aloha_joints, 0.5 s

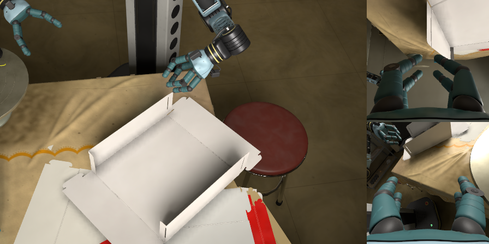R joints 18 34 -22 116 88 -78 68, 408 -42 900, -1 85 -52, 89 -23 -39, 112, tips 19 -66 131, 19 66 131, -19 66 131, -19 -66 131. L joints -30 10 63 133 -90 97 33, 298 379 890, 65 -50 -57, 61 79 0, 22, tips 19 19 132, 19 -19 131, -19 -19 131, -19 19 131. Torso joints 628. Camera 1029 861 1849, -52 -31 -80, -57 82 6
[-0.523, 0.176, 1.099, 2.318, -1.577, 1.685, 0.576, 0.20, 0.019, 0.019, 0.132, 0.019, -0.019, 0.131, -0.019, -0.019, 0.131, -0.019, 0.019, 0.131, 0.315, 0.587, -0.378, 2.032, 1.536, -1.358, 1.190, 1.00, 0.019, -0.066, 0.131, 0.019, 0.066, 0.131, -0.019, 0.066, 0.131, -0.019, -0.066, 0.131, 0.628]

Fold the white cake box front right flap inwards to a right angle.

[-0.524, 0.171, 1.054, 2.286, -1.603, 1.674, 0.527, 0.20, 0.019, 0.019, 0.132, 0.019, -0.019, 0.131, -0.019, -0.019, 0.131, -0.019, 0.019, 0.131, 0.314, 0.587, -0.378, 2.032, 1.536, -1.358, 1.190, 1.00, 0.019, -0.066, 0.131, 0.019, 0.066, 0.131, -0.019, 0.066, 0.131, -0.019, -0.066, 0.131, 0.628]
